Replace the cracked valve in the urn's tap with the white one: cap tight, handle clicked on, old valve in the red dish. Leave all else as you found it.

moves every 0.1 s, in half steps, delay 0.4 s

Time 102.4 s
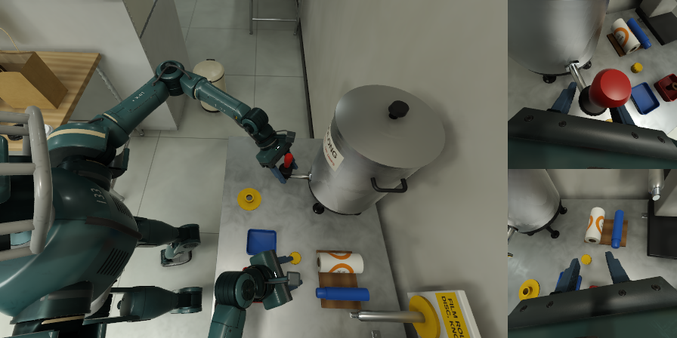C560 R523664268564573522532500405048e469615183 L526672341555574462443500418057e432627402

L502500518499410499500
L498498520500396500500
L495498517499386501500
L489502514499382501500
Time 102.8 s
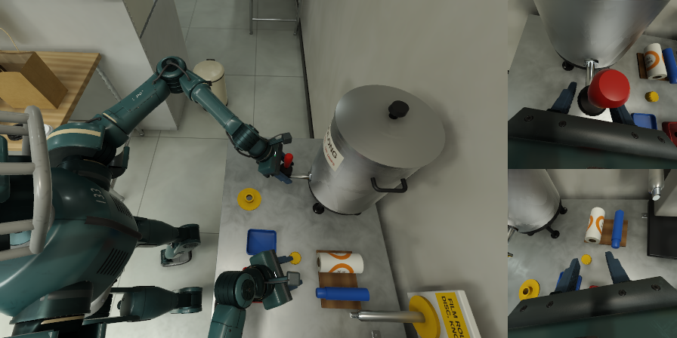C560 R523664268564573522532500405048e469615183 L526672344566575494491500400057e435621399

L485504513500384500500e566508395
L482502510500386500500e559506388
L482502508501402501500e541498401
L484502502500424503500e525494421
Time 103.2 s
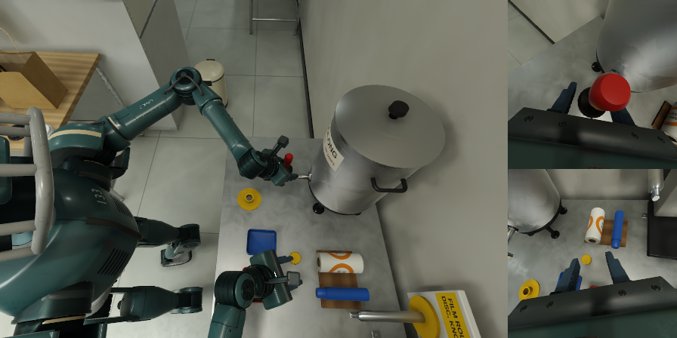C560 R523663268565573522532500405048e469615183 L526672347553574541561500421057e448619386

L492498500500454500500e511488450
hold
hold
hold
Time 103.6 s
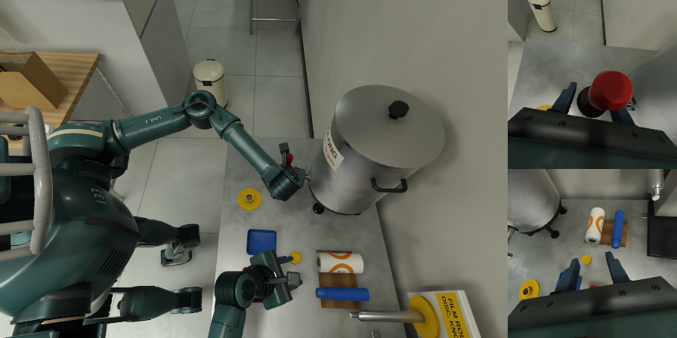C560 R523664268564573522532500405048e469615183 L522672349510574567599500485057e461621364

L500500500500500500460
L500500500500500500460
L500502500500502500460e497490500
L501502501500506500500e499488501
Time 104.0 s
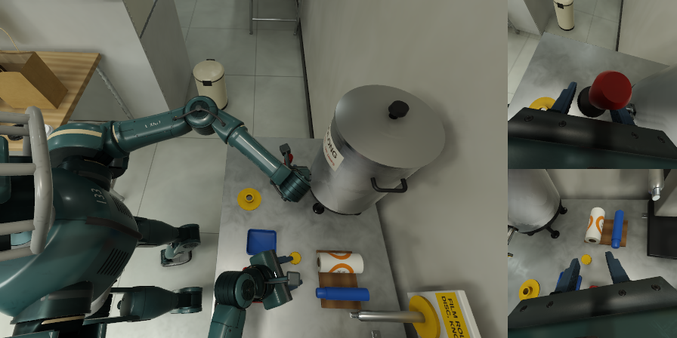C560 R523664268564573522532500405048e469615183 L522672349501574567600500498057e462619358

L503498500500510500500e496484504
L504498498500524500460
L507500498500544500460
L513500495500570500490
L514500494500592500490
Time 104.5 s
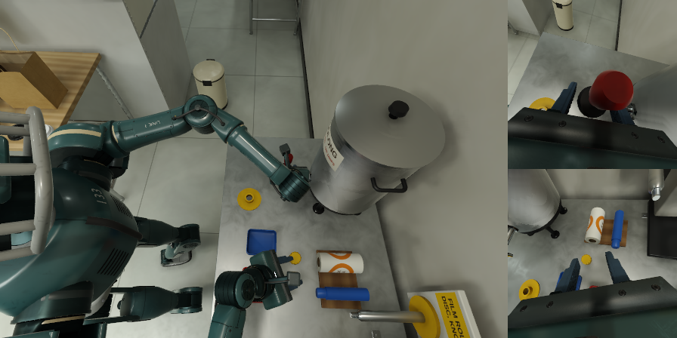C560 R523663268565573522532500405048e469615183 L522672350503574568600500496048e462617358

L515500490500604500490
L512500487500606500500
L509500484500606500500
L507498484500604500500
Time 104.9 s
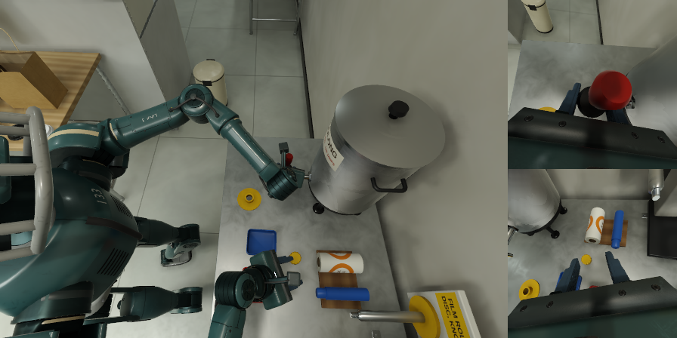C560 R523663268564573522532500405048e469615183 L523672349523574564594500466043e459614366

L502498483500598500500
L500498486500588500500
L497498489500578500500e457506539
L495498490500570500500e470504526
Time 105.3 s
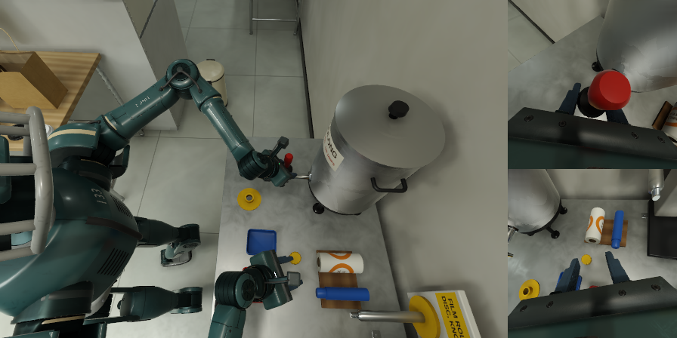C560 R523664268564573522532500405048e469615183 L526672347560574530545500411043e447612386

L494498492500562500500e479510519
L494498495501560499500
L494498495501560499500
L493498496501560499500
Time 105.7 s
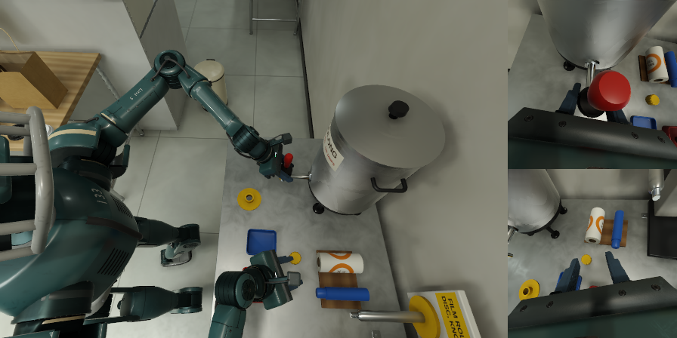C560 R523663268564573522532500405048e469615183 L527673343565574483475500403043e434615399

L494498497500546497500
L496496502500530497500
L497496503500518497500
L497496503500516497500
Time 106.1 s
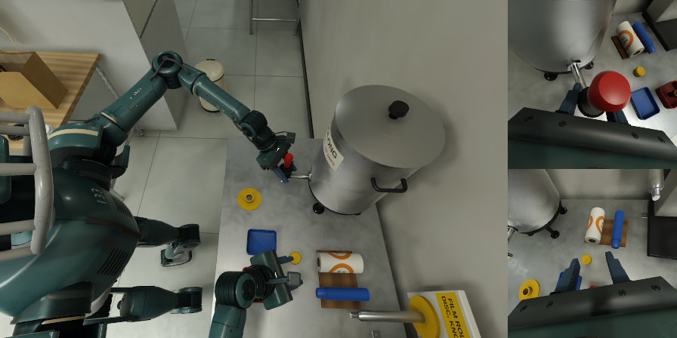C560 R523664268564573522532500405048e469615183 L526673341553574460440500420043e433619401

L497498503501516499500
L497498503500516500500
L497498503500516500500
L497498503501514499500
